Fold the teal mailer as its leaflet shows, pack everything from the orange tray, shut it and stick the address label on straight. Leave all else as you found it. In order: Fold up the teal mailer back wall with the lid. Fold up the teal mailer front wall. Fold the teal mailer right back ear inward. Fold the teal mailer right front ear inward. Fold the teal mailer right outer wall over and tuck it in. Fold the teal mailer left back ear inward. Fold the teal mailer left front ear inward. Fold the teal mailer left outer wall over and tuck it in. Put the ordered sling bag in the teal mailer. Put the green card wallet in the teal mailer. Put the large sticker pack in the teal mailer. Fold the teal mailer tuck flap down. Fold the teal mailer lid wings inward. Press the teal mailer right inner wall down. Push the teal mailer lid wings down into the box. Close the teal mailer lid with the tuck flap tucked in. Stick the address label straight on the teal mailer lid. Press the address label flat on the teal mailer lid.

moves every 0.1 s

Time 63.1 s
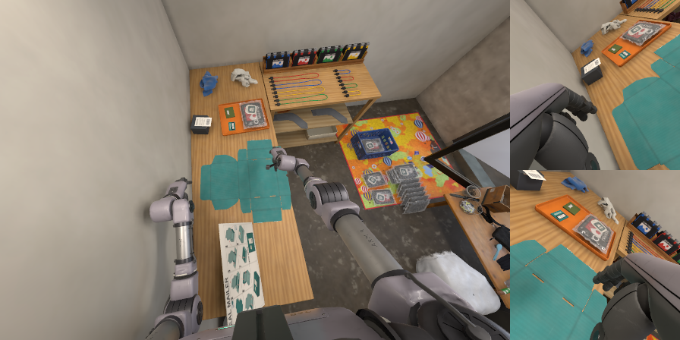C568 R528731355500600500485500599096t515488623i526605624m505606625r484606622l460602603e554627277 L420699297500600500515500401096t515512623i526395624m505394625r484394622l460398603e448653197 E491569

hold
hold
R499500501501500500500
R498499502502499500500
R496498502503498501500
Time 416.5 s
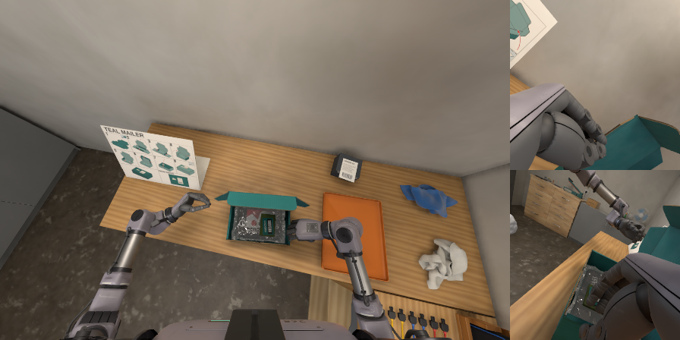C569 R546695245473595481404477518022t515528624i522565625m505565625r488566622l468567610e586647174 L454677278599502486486508401000t515458624i521448626m505450625r489449622l471448610e401642190 E500569

R515491499488511511500
R515492503488511511500
R515492505489511511500
R516493507489511511500
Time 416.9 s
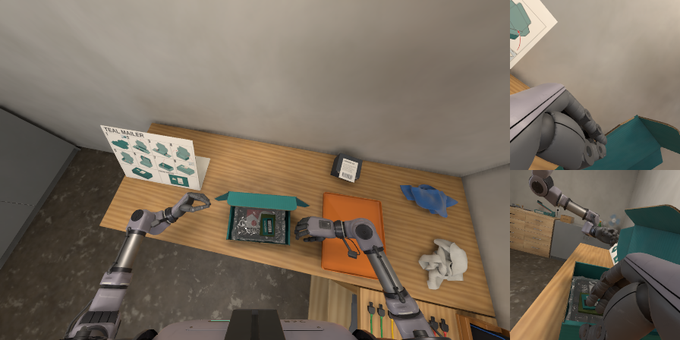C569 R552691246455585471414467538022t515528624i522565625m505565625r488566622l468567610e607637177 L454677278599502486486508401000t515458624i521448626m505450625r489449622l471448610e401642190 E500569

R516493509489511511500
R516493512488511512500
R515493513488511511500
R515494514489511511500
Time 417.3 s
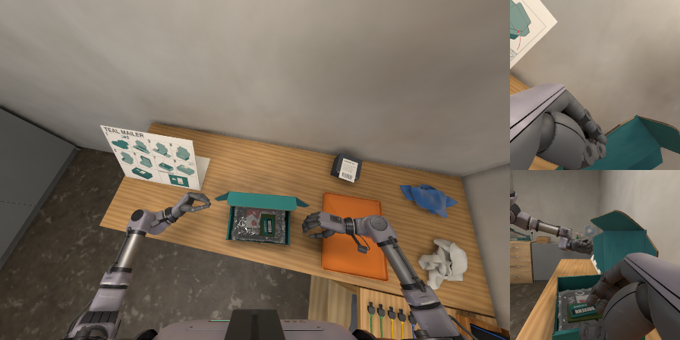C569 R558687251437570466428462558022t515528624i522565625m505565625r488566622l468567610e617631182 L454677278599502486486508401000t515458624i521448626m505450625r489449622l471448610e401642190 E500569

R514495514489511511500 Lt501496499i500504499
R514495516489511511500
R512495516489510511500
R511495517488510511500
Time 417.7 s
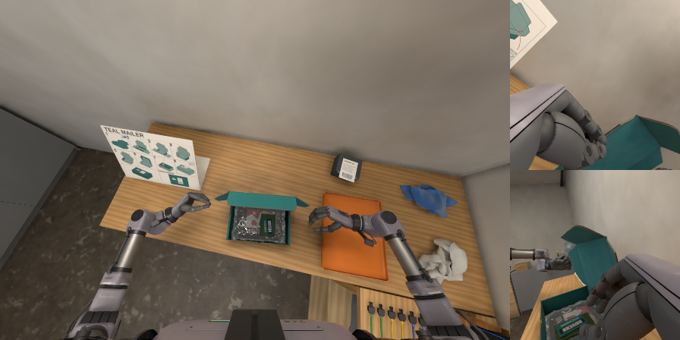C569 R564684258421552467445463575022t515528624i522565625m505565625r488566622l468567610e619630187 L454677278599502486486508401000t515458624i521448626m505450625r489449622l471448610e401642190 E500569

R510495517488511511500 Lt500497499i500503499
R508496518489511511500
R507496517489511511500
R504496516489511511500
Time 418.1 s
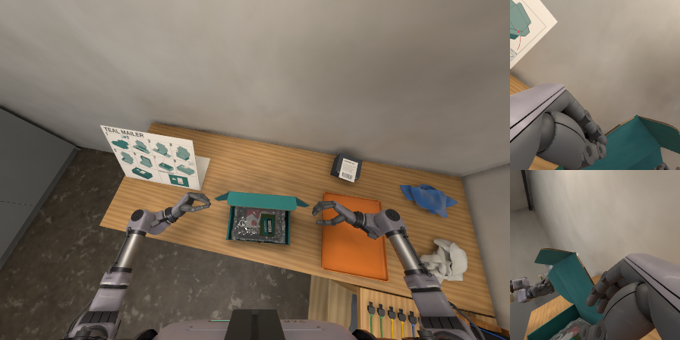C569 R567681266409533474464470588022t515528624i522565625m505565625r488566622l468567610e618632190 L454677278599502486486508401000t514458624i521448626m505450625r489449622l471448610e401642190 E500569

R502496515489511511500
R500496514489511511500
R498495513489511511500
R495495511489511511500
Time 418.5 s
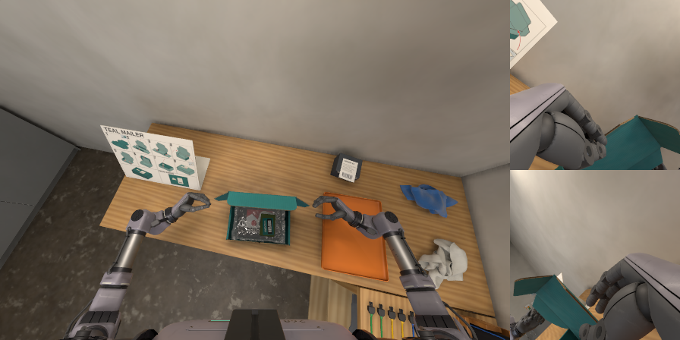C569 R566679273402513486483481597022t515528624i522565625m505565625r488566622l468567610e615634190 L454677278599501486486508401000t514458624i521448626m505450625r489449622l471448610e401642190 E500569

R493496509489510510500
R492497506491508508500
R493498504494506506500
R496498502497503503500
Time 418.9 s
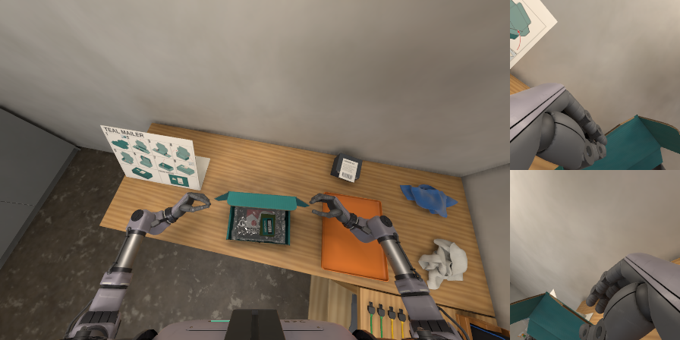C569 R563677276400502495495491599022t515528624i522565625m505565625r488566622l468567610e613636187 L454677278599502486486508401000t514458624i521448626m505450625r489449622l471448610e401642190 E500569

R499499500499501501500
hold
hold
R499500500t500501500i500499500m500499500r500498500l501497500 L502500503500501500500
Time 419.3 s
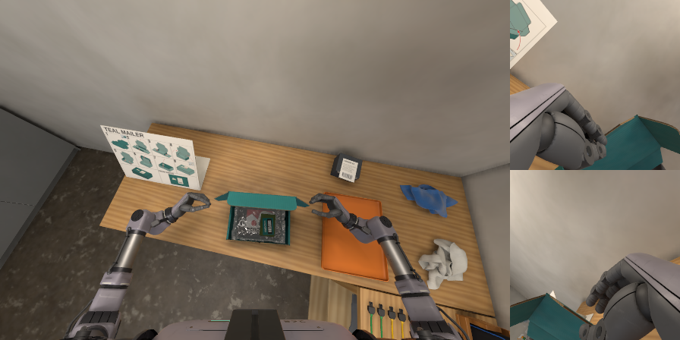C569 R563677276400501496496492600022t515528624i522565625m505565625r488566622l468567610e613636187 L454677278599502486486508401000t514458624i521448626m505450625r489449622l471448610e401642190 E500569

R498500501t500504500i500496500m500495500r500495500l501494500 L504500506500502500500
R498500501t500504500i500496500r500495500l501494500 L505500508500502500500
R498500500t500504500i500495500m500495500r500495500l501494500 L505500507500502500500
R498500500t500504500i500495500m500495500r500495500l501494500 L505500506500502500500
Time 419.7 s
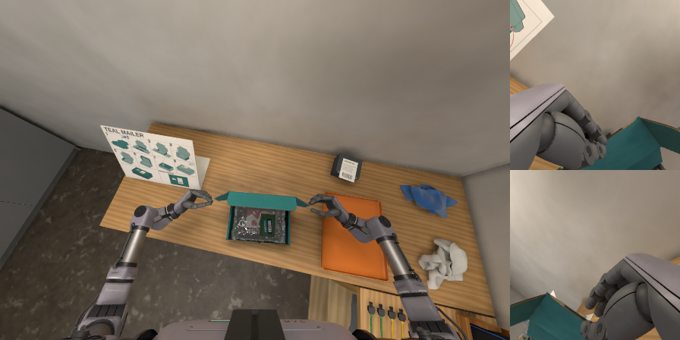C569 R562677276400501496496492600012t515533624i522560625m505559625r488559622l469559610e613636187 L457677281598501483483508402000t514458624i521448626m505450625r489449622l471448610e404644193 E500569

R498500500t500504500i500495500m500495500r500495500l501494500 L505500507500502500500
R498500501t500504500i500495500m500495500r500495500l501494500 L504500507500502500500
R498500501t500504500i500495500m500495500r500495500 L504500506501502500500t501496499
R499500500501500500500t500504500i500495500m500495500r500495500 L503500503
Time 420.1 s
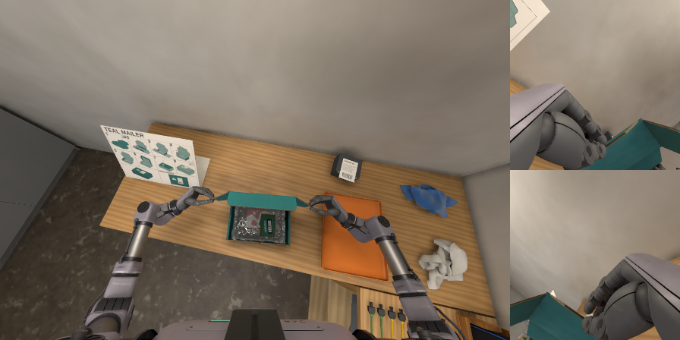C569 R561677276400501496496491600001t515538624i521554626m505553625r489553622l471552610e612636187 L458677283598501480480509402000t515458624i521448626m505450625r489449622l471448610e407646196 E500569

Rt500504500i500496500 L501499501500500500500
Rt500504500
Rt500503499i500497499m500499499 L500500500
Rt501513495i499491497m500496498
Rt502517493i499490496
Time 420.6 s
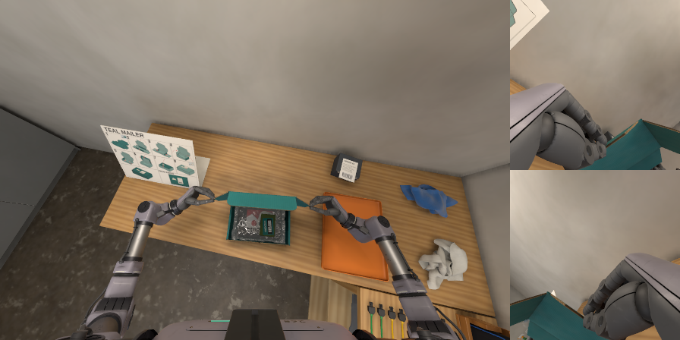C569 R561677276400501496496491599000t515542624i521551626m505550625r489551622l471552610e612636187 L459677283598501480480509402000t515458624i521448626m505450625r489449622l471448610e407646196 E500569

R499500500t501507498i500495498m500498499 Lt500497499
R495500501t501502500i500497499m500499500 L504500500
R492500501t501502499i500498499 L508500499
R492500499m500499500 L509500497
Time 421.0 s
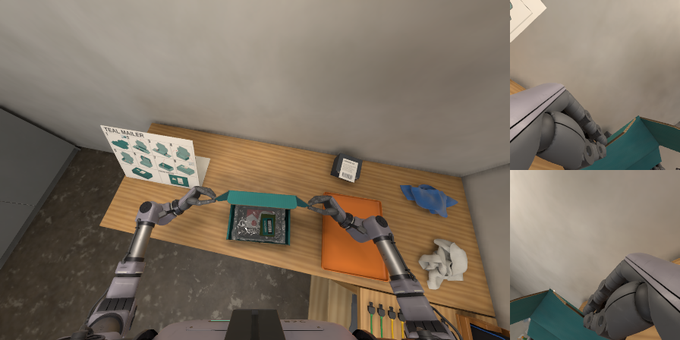C569 R559677276400501496496491599000t515541624i521551626m505548625r489551622l471552610e611637186 L461677283598501480480509402000t514459624i521448626m505451624r489449622l471448610e408647196 E500569

R492501495 L508501495
R492501492m500501500 L507501492
R491501490 L508501489
R487501488 L511501486
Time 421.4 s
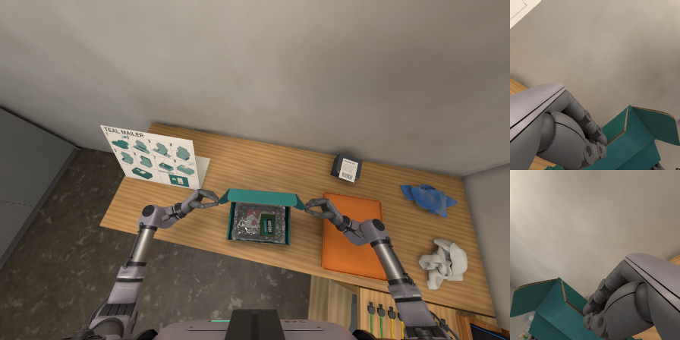C569 R555677273400501496496491599000t515541624i521551625m505549624r489551622l471552610e610637184 L464677279598501480480509402000t514459624i521448626m505451624r489449622l471448610e409647193 E500569

R483501486 L515502485
R480501487 L518502486
R478501491i500497499 L521501488
R476500495 L522500491t501496499
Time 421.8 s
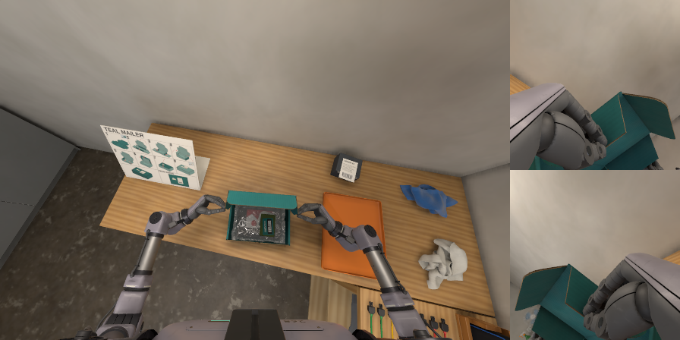C569 R547678268400501496496491599000t515541624i521551625m505550625r489551622l471552610e605639178 L472678274598501480480509402000t514459624i521449626m505450625r489449622l471448610e414648187 E500569

R475500498 L522500494
R477500501 L522500498
R481500504 L519500501
R489499503t500503499 L511499502
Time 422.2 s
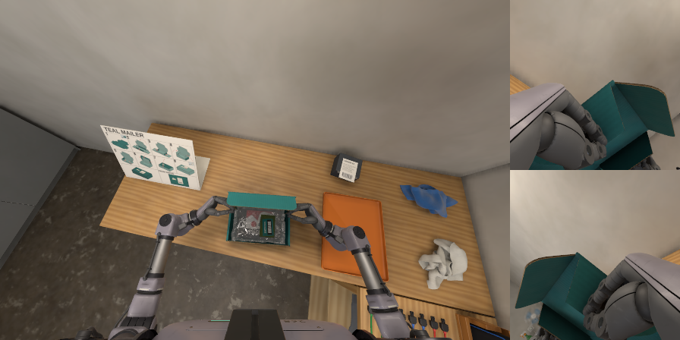C569 R538677269400501496496491599000t515541624i521551625m505550625r489551622l471552610e597643176 L480678273598501480480509402000t515459624i521449626m505450625r489449622l471448610e422651184 E500569

hold
L501500500
Ri500498499
hold
R501500500 L499500500
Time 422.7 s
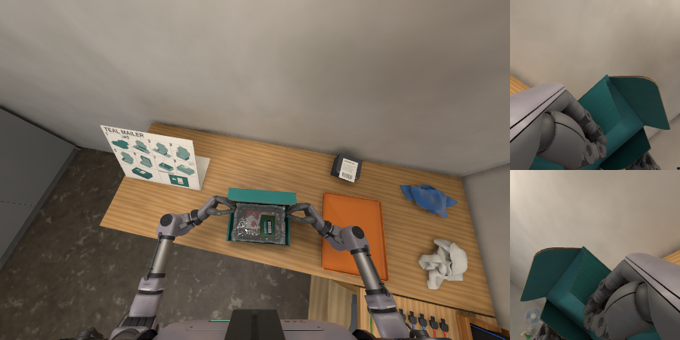C569 R537677269400501496496491599000t515541624i521551625m505549625r489551622l471552610e596643176 L480678273598501480480509402000t515459624i521449626m505450625r489449622l471448610e423651184 E500569

R508499499497499500500 L492499499497500500500t500497499
R516498499495499500500 L483498499495500500500
R526498500 L474498503
R533499503 L468499508
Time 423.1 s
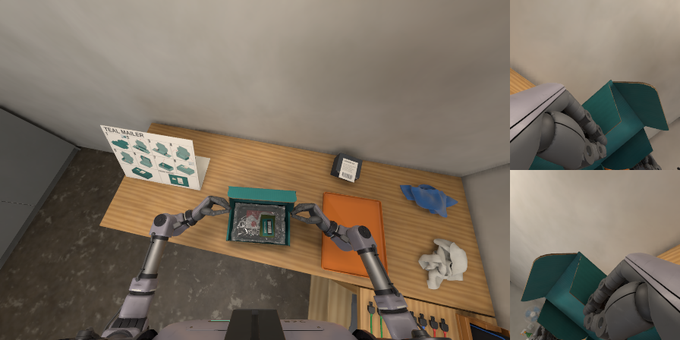C569 R544677268400501495495495600000t515541624i521551625m505550625r489551622l471552610e603640177 L474677273598501480480504402000t514459624i521449626m505450625r489449622l471448610e416648185 E500569

R537500506 L464499511
R536500506 L465499511
R531500503 L469500508
R523499501 L477500505
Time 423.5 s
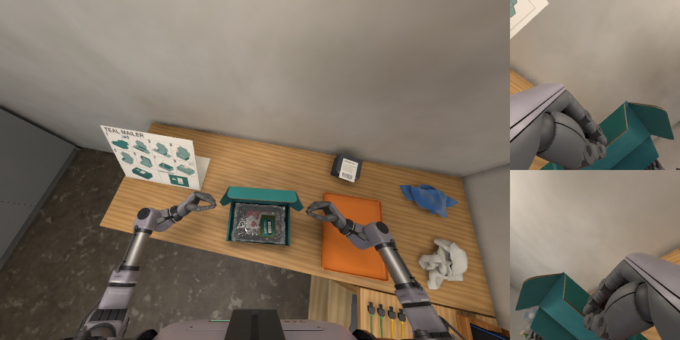C569 R559677270400501495495495600000t515541624i521551625m505550625r489551622l471552610e613634182 L459677278598501480480505402000t514459624i521449626m505450625r489449622l471448610e405644191 E500569

R512500500499500501500t501504499i500497499 L488500501
L497500500
R500500499500500500500
hold
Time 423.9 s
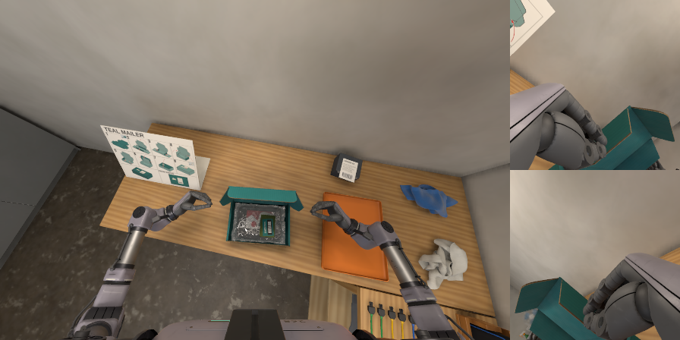C569 R563677270400500495495496600000t515541624i521552625m505550625r489551622l471552610e615633183 L456677278598501480480505402000t514459624i521449626m505450625r489449622l471448610e403643192 E500569

hold
R499500500 L500500499500499500500
R497500501500499500500 L498500498 B500500497
R495500502500498500500t500503499 L495500495500498500500 B501500492
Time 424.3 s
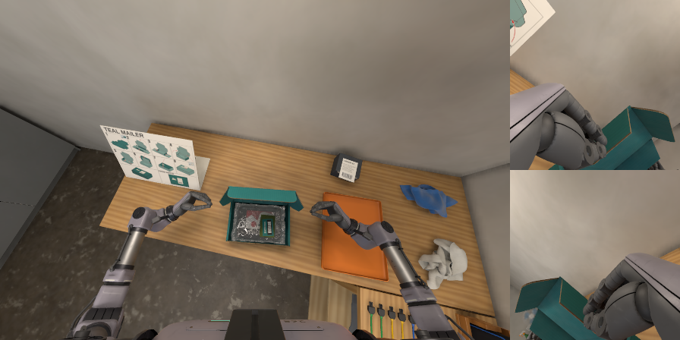C569 R562677270400501495495496600000t515541624i521552625m505550625r489551622l471552610e615633183 L456677278598500481481505402000t514459624i521449626m505450625r489449622l471448610e402643191 E500569

R493500504500497500500 L492500493500497500500 B502500487
R491500505500497500500 L490500492500497500500 B503500484
R490500505500497500500 L490500491500497500500 B503500483
R491500504500497500500 L490500491500497500500 B503500483
